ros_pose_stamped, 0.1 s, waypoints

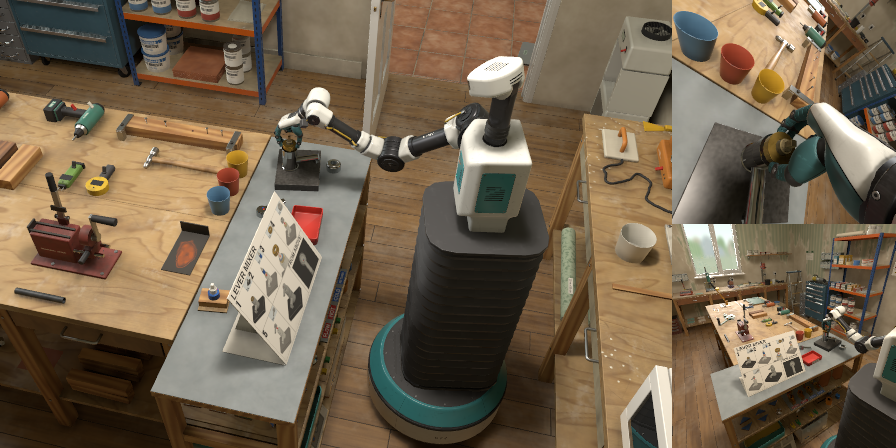R 614 -378 138, -1 0 -100, 97 -25 -1, 42, tips 15 18 124, 24 75 126, 6 75 125, -10 40 59, -21 40 54. Base. Camera 431 1444 1607, 0 -70 -72, -100 -3 2
pose: {position: {x: 0.6145, y: -0.3778, z: 0.1383}, orientation: {x: -0.792, y: -0.611, z: 0.004, w: 0.002}}
gripper: {position: 0.0423}
thumb: {thumb_x: 0.0150, thumb_y: 0.0180, thumb_z: 0.1244}
index: {index_x: 0.0242, index_y: 0.0753, index_z: 0.1255}
middle: {middle_x: 0.0057, middle_y: 0.0752, middle_z: 0.1254}
ring: {ring_x: -0.0095, ring_y: 0.0397, ring_z: 0.0592}
little: {little_x: -0.0211, little_y: 0.0401, little_z: 0.0536}
base: {forward: 0.0000, left: 0.0000, turn_left: 0.000}

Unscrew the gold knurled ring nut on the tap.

pose: {position: {x: 0.6139, y: -0.3780, z: 0.1373}, orientation: {x: -0.533, y: -0.846, z: 0.003, w: 0.005}}
gripper: {position: 0.0283}
thumb: {thumb_x: 0.0148, thumb_y: 0.0258, thumb_z: 0.1234}
index: {index_x: 0.0232, index_y: 0.0693, index_z: 0.1245}
middle: {middle_x: 0.0067, middle_y: 0.0702, middle_z: 0.1244}
ring: {ring_x: -0.0095, ring_y: 0.0407, ring_z: 0.0573}
little: {little_x: -0.0211, little_y: 0.0411, little_z: 0.0516}
base: {forward: -0.0001, left: -0.0001, turn_left: 0.000}
